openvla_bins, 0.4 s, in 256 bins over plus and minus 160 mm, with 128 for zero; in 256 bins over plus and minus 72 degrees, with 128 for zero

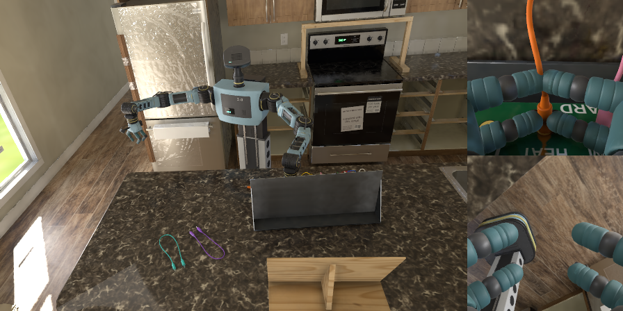R -567 -80 1997, 8 84 54, -75 -30 58, 36, tips 19 -26 111, 19 26 111, -19 26 110, -19 -26 110. L 278 210 1639, 8 84 53, 100 -8 -3, 0, tips 19 4 107, 19 -6 107, -19 -9 107, -19 9 107. Base. Camera 1146, -8 -84 -54

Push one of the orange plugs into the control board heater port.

128 128 128 128 128 128 83 128 128 128 128 128 128 128 128 128 128 128 128 128 129 129 128 128 128 81 128 150 134 128 103 138 128 105 137 128 151 138 128 128 128
